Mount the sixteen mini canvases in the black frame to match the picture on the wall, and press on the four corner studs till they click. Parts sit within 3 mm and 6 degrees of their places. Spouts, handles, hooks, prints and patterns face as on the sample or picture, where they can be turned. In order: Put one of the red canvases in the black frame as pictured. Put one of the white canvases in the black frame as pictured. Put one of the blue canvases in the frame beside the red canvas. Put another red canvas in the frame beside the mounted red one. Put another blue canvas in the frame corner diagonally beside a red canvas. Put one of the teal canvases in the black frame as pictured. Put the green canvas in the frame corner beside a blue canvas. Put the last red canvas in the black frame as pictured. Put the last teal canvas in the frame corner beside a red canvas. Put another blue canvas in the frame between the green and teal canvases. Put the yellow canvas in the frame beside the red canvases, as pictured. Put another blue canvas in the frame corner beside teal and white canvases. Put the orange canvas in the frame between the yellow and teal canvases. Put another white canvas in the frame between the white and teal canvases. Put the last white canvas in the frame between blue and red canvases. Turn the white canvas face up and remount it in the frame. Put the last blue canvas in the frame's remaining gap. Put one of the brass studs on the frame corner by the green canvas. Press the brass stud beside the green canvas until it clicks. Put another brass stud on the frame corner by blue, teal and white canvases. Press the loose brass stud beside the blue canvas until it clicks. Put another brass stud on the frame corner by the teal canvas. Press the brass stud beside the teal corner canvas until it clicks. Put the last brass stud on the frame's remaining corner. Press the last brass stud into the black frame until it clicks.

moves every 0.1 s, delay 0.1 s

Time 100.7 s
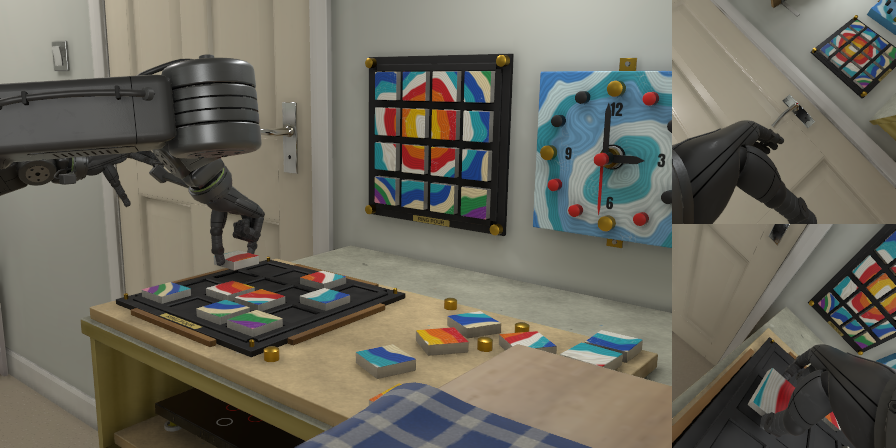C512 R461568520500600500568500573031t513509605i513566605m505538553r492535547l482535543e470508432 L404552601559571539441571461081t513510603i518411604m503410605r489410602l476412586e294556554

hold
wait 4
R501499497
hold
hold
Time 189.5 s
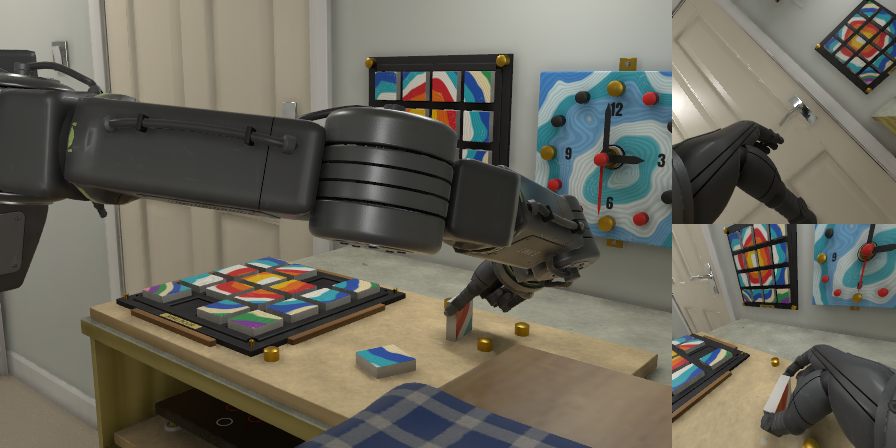C512 R540569463439571535550500586030t513509605i513566605m506537554r492533549l482533544e510518373 L399552575547571552452571448081t513510603i518411604m503410605r489410602l476412586e306556502

R494495503494500489500
R489493505488500481500
R485494507483500473500r500501499l500501499
R482496509480499467500
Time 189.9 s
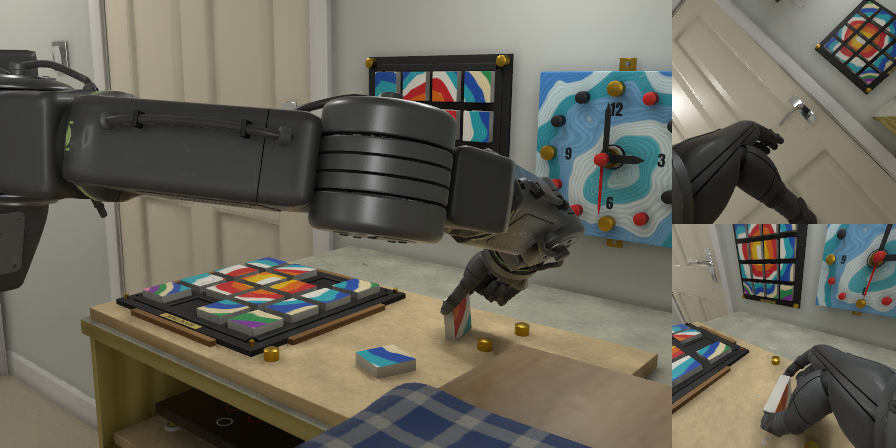C512 R538568464452583527550501586031t513509605i513566605m506538552r492534548l482534543e509514371 L400552575547571553452571448081t513510603i518411604m503410605r489410602l476412586e306556502

R481498511478499462500
R480501512477499459500
R481504513477499456500r499501499
R482506512477500455500
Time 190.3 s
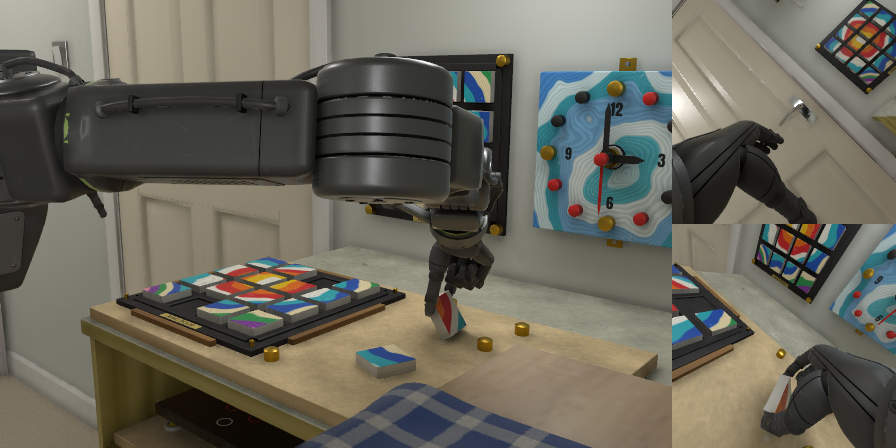C512 R533570466484599505549503587031t513509605i513566605m506538552r492535548l482535543e509509372 L399552575547571553452571448081t513510603i518411604m503410605r489410602l476412586e306556502

R484508512477500455500
R486510511478500456500
R488512510479500458500e508498559
R490512508481500463500
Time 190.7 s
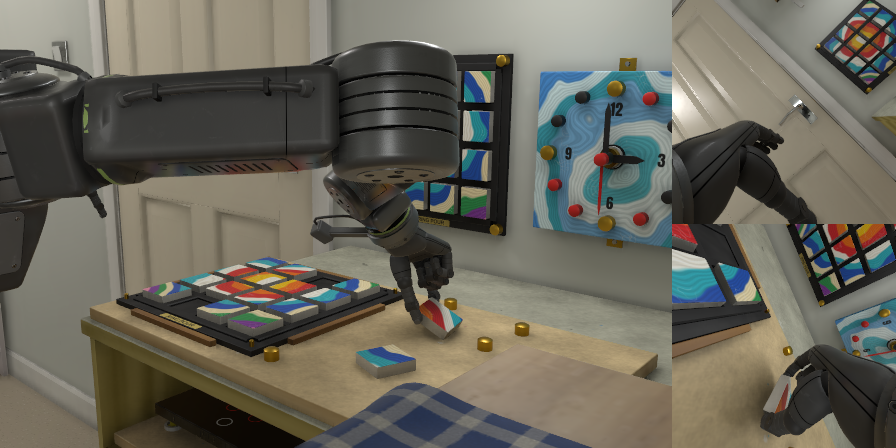C512 R529574469536590477550502587031t513509605i513566605m506538552r491536547l482535543e513507388 L399552575547571552452571447081t513510603i518411604m503410605r489410602l476412586e306556502

R492511506484500469500t501513499i501488499e501496558
R494509503488500477500t500506500i500494500e498492549
R496506501t500499500i500500499e498492531
Ri500501500e498495517
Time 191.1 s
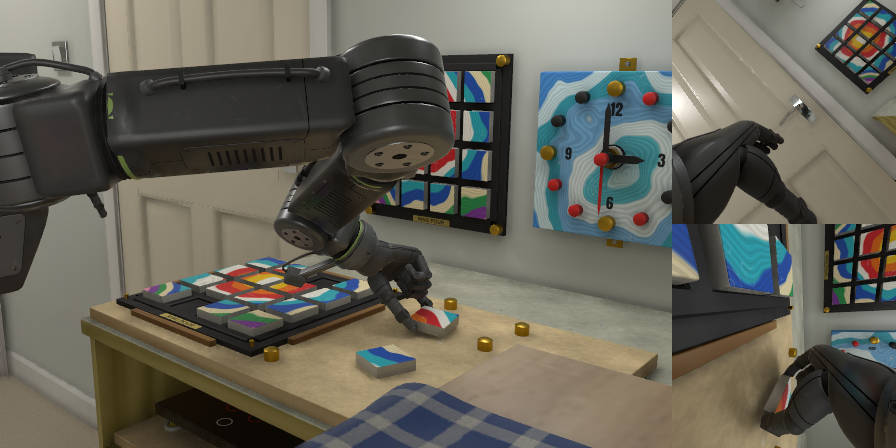C512 R528576470560572466550500587032t513508605i513567605m506538552r491536547l482535543e513505404 L399552575547571552453571447081t513510603i518411604m503410605r489410602l476412586e306556502

Rt500498500i500501500
Rt500498500i500502500
Rt500497500i500503500
Rt500494500i500508500m500499504r500498502l500498502
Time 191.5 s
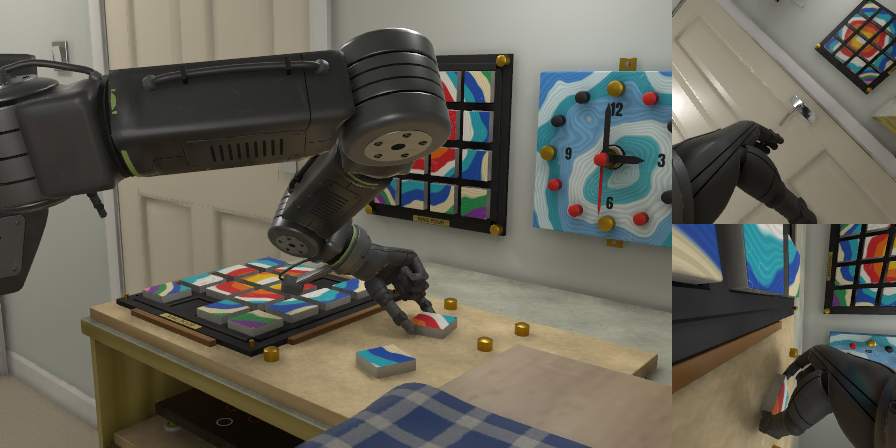C512 R527576470561571465550500586035t513506605i513569605m506538552r491536547l482535543e513504405 L399552575547571552452571447081t513510603i518411604m503410605r489410602l476412586e306556502

Rt500496500m500499505r500498505l500499504
Ri500505500m500500505r500499505
R500499499m500500505l501500502
R500497499m500500505l501500501
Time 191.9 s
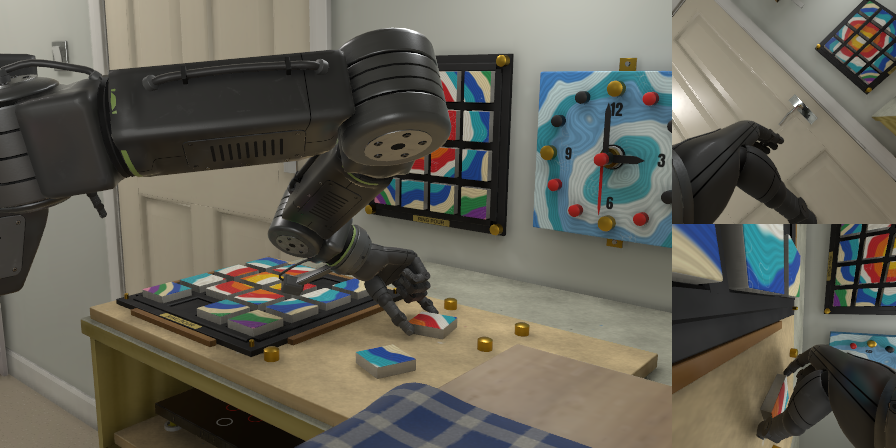C512 R527576470561571465550500586043t513501605i512577605m506537559r491534552l482533546e513504405 L399552575547571552453571447081t513510603i518411604m503410605r489410602l476412586e306556502

R501493499501500502500r500500502l500500501
R501489498503500506500l500500501
R504486496507500513500r500500502l500500501
R506483495512500520500t500499500r500500502l501499503
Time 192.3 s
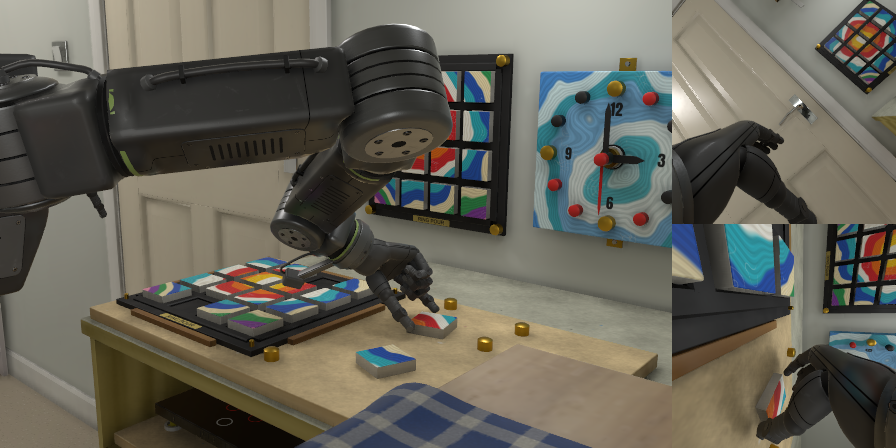C512 R528574470557575467550500586043t513501605i512577605m506537562r491534554l482533548e513503402 L399552575547571552453571447081t513510603i518411604m503410605r489410602l476412586e306556502

R509484494516500526500i500499500e498495451
R510487493518500530500t500505500i501495500l501500501
R510491493519500532500t500502500i500498500
R510494493519500531500i500498500
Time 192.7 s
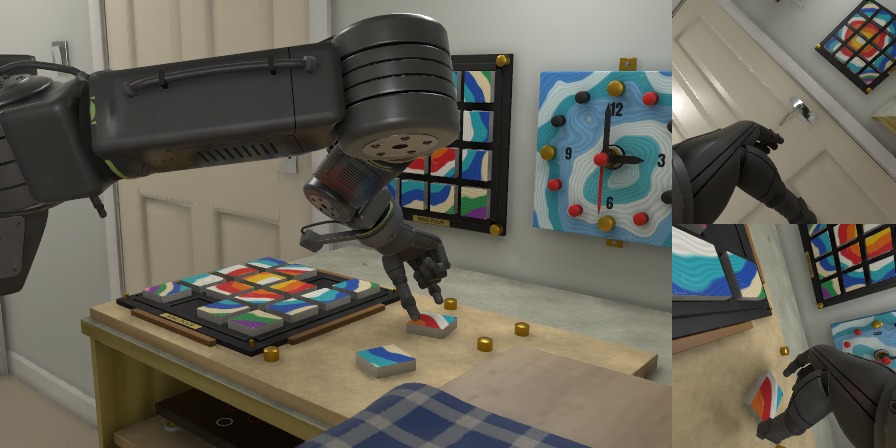C512 R530571469531593481550501587040t513504605i513574605m506537562r491534555l482533550e512503386 L399552575547571552453571448081t513510603i518411604m503410605r489410602l476412586e305556502

R510496494518500528500t500506500i500493500m500500499r500500499
R508498495516500523500t499500500i500498500m499500500r501500500
R506498497512500517500t500505500i500495500m500500499r500500499
Rt500498500i500504500m500500501r500500501
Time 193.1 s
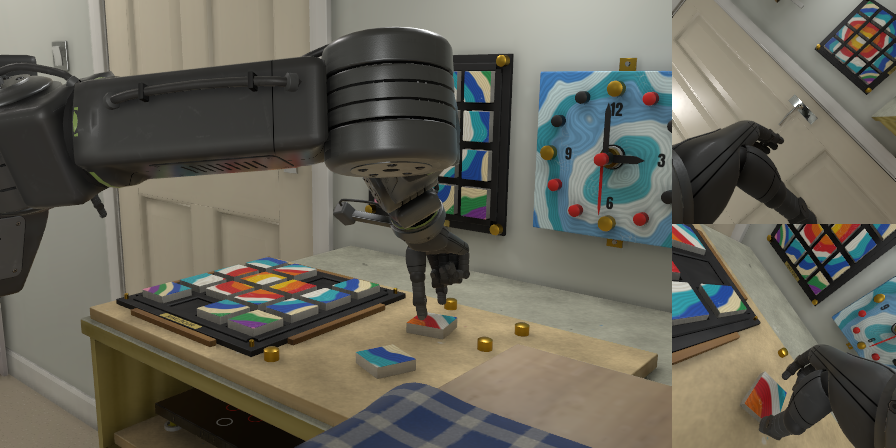C512 R532570468504600497550500587035t512506605i513570605m505537562r492534555l482533550e511505377 L399552575547571552452571448081t513510603i518411604m503410605r489410602l476412586e305556502

Ri500504500
hold
hold
hold
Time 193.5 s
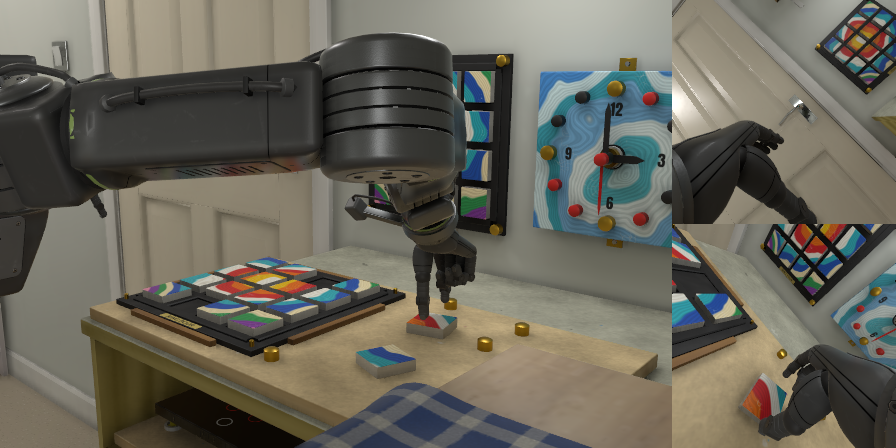C512 R532570468500600500550500587039t513504605i513574605m505537562r492534556l482533550e510506376 L399552575547571552452571448081t513510603i518411604m503410605r489410602l476412586e306556502

R499500499
R498502499
R497504500
R497507500
R498510500
R499511499
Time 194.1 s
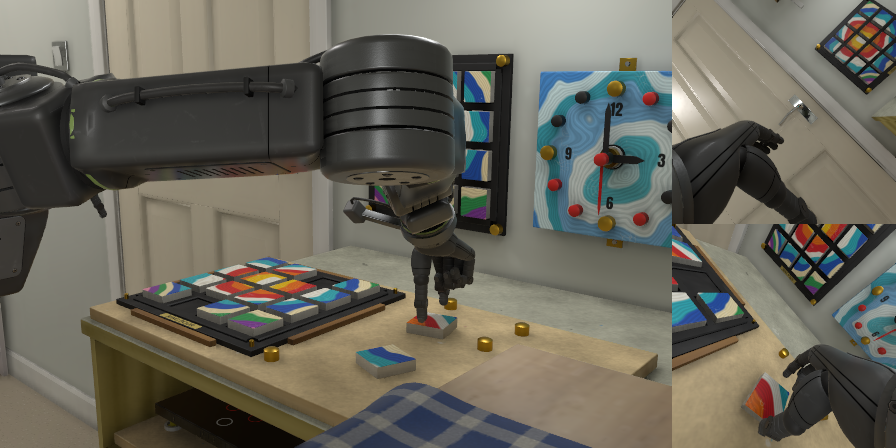C512 R531572468500600500550500587039t513504605i513574605m505537562r492534556l482533550e510506376 L399552575547571552452571447081t513510603i518411604m503410605r489410602l476412586e306556502

R499510499t500501500i500498500e501499503
R499508499t500503500i500496500
R499505499i500496500
Rt500503500i500495500
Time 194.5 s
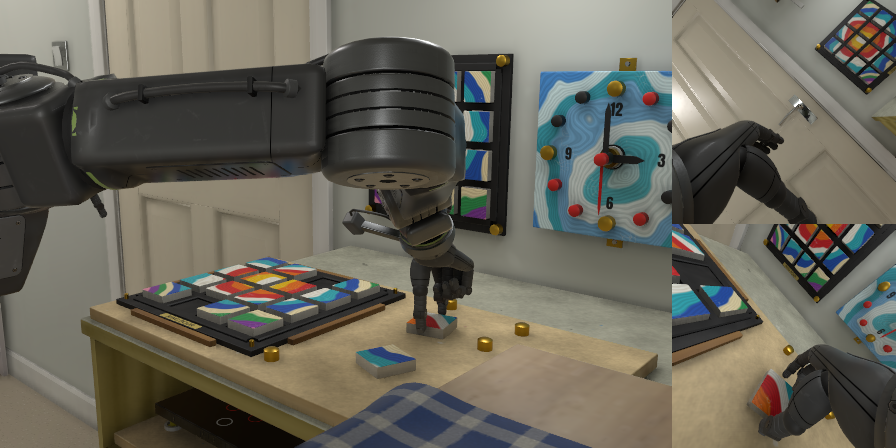C512 R531575468500600500550500587036t513506605i513571605m505537562r492534556l482533550e511506377 L399552575547571552452571448081t513510603i518411604m503410605r489410602l476412586e306556502

Rt500503500i500495500
Ri500495500
Rt500500499i500499500
Rt500505500i500494500m500500499r500500499
Rt501510500i501490499m500500497r500500497l500500498
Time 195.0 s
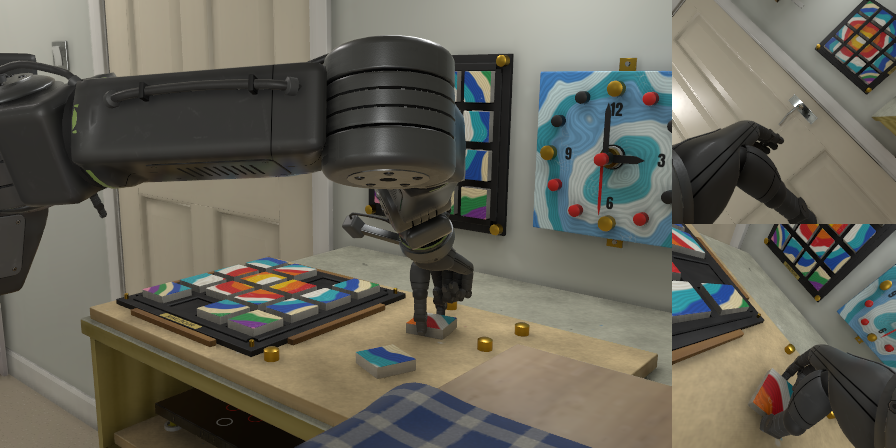C512 R531576468500600500550500587032t513507604i513567606m505537562r492534556l482533550e511506377 L399552575547571552452571447081t513510603i518411604m503410605r489410602l476412586e306556502

R500498499t501512499i501489498
R500490499t501514499i501487498m500500497l500500498
R499480501m500500497r500500498l501500498
R494471506r500500498
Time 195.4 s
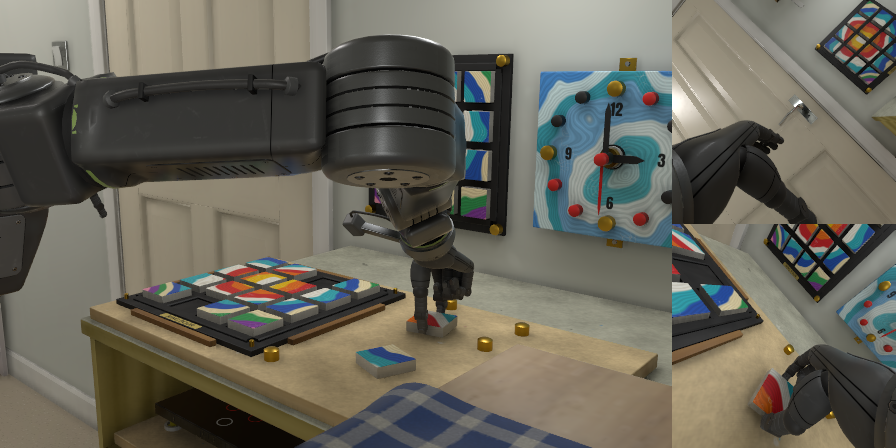C512 R531574468500600500550500587031t513509605i513566605m505537558r492534553l482533547e511506376 L399552575547571552452571448081t513510603i518411604m503410605r489410602l476412586e306556502

R488466513500501500500m500500497r500500498l500500498
R479469524500503500500
R471475534500505500500m500500498r500500498l500500498
R464485542500507500500m500500498r500500498e506485544
